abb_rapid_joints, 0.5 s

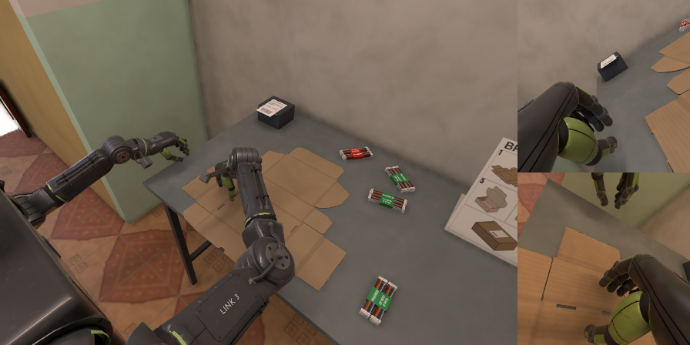R joints 65 -1 -69 58 70 -59 -20, 543 129 60, -1 -1 -100, 34 94 -2, 55, tips 15 12 125, 21 82 126, 4 82 125, -12 83 122, -27 85 109. L joints 5 39 0 106 34 -42 13, 546 343 81, 47 -11 -88, -88 0 -47, 14, tips 15 -33 124, 21 -61 125, 4 -62 125, -12 -62 122, -28 -64 109. Torso joints 399. Base. Camera 118 -364 759, 55 47 -70, 65 -76 0
T_ROB_R: MoveAbsJ [65.4,-0.7,-69.1,57.8,70.1,-58.9,-20.4], vmax, fine, tool0;
T_ROB_R: g_MoveTo 55.3;
T_ROB_R: Set_thumb [14.7,11.8,124.7];
T_ROB_R: Set_index [21.0,82.1,125.5];
T_ROB_R: Set_middle [4.2,82.1,125.3];
T_ROB_R: Set_ring [-12.3,83.2,121.6];
T_ROB_R: Set_little [-27.3,84.9,109.4];
T_ROB_L: MoveAbsJ [4.5,38.8,-0.3,106.3,33.6,-41.8,13.4], vmax, fine, tool0;
T_ROB_L: g_MoveTo 13.8;
T_ROB_L: Set_thumb [15.0,-32.6,124.4];
T_ROB_L: Set_index [20.8,-61.3,125.3];
T_ROB_L: Set_middle [4.3,-61.6,124.9];
T_ROB_L: Set_ring [-12.2,-62.3,121.5];
T_ROB_L: Set_little [-27.8,-63.7,109.4];
Set_torso [399.1];
Set_base [0.0,0.0,0.0];

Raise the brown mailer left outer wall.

T_ROB_R: MoveAbsJ [63.4,-1.7,-73.4,52.9,72.7,-52.9,-23.8], vmax, fine, tool0;
T_ROB_R: g_MoveTo 55.7;
T_ROB_R: Set_thumb [14.5,11.1,124.3];
T_ROB_R: Set_index [20.9,82.3,125.5];
T_ROB_R: Set_middle [4.3,82.3,125.4];
T_ROB_R: Set_ring [-12.3,83.0,121.6];
T_ROB_R: Set_little [-27.3,84.7,109.7];
T_ROB_L: g_MoveTo 14.2;
T_ROB_L: Set_thumb [15.1,-32.3,124.4];
T_ROB_L: Set_middle [4.4,-61.7,124.8];
T_ROB_L: Set_ring [-12.2,-62.2,121.6];
T_ROB_L: Set_little [-27.7,-63.7,109.4];
Set_base [-0.1,0.1,0.0];
